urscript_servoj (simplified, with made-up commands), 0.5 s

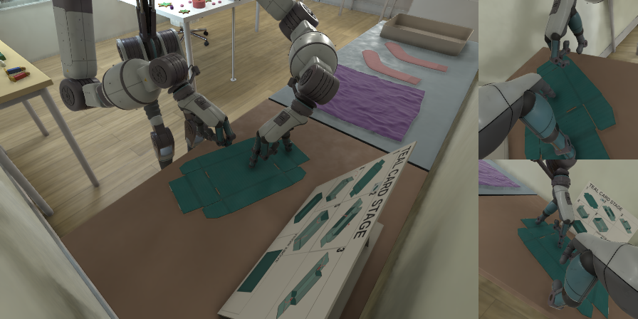R joints 24 19 -23 124 11 -76 14, 578 -72 36, 9 4 -99, 94 32 10, 26, tips 24 26 133, 25 90 136, 8 54 93. L joints 68 31 -57 82 84 -70 -58, 706 51 17, 1 1 -100, 6 100 1, 85, tips 22 14 152, 21 -128 153, 9 -54 93. Torso joints 497. Base. Camera 1135 -379 596, -57 41 -71, 57 82 2
right: servoj([0.4180, 0.3276, -0.4061, 2.1632, 0.1915, -1.3291, 0.2370])
right: rq_move(199)
right: set_thumb([0.024, 0.026, 0.133])
right: set_index([0.025, 0.090, 0.136])
right: set_middle([0.008, 0.054, 0.093])
left: servoj([1.1873, 0.5340, -1.0014, 1.4367, 1.4626, -1.2228, -1.0176])
left: rq_move(73)
left: set_thumb([0.022, 0.014, 0.152])
left: set_index([0.021, -0.128, 0.153])
left: set_middle([0.009, -0.054, 0.093])
set_torso([0.497])
set_base([0.000, 0.000, 0.0000])

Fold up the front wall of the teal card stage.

right: servoj([0.3987, 0.3180, -0.4196, 2.0953, 0.1690, -1.2420, 0.2314])
right: set_index([0.025, 0.090, 0.135])
right: set_middle([0.009, 0.054, 0.093])
left: servoj([1.1930, 0.5230, -1.0222, 1.4199, 1.4323, -1.2274, -1.0065])
left: rq_move(104)
left: set_thumb([0.022, 0.012, 0.152])
left: set_index([0.022, -0.125, 0.154])
left: set_middle([0.009, -0.054, 0.092])
set_torso([0.495])
set_base([0.000, 0.000, -0.0004])
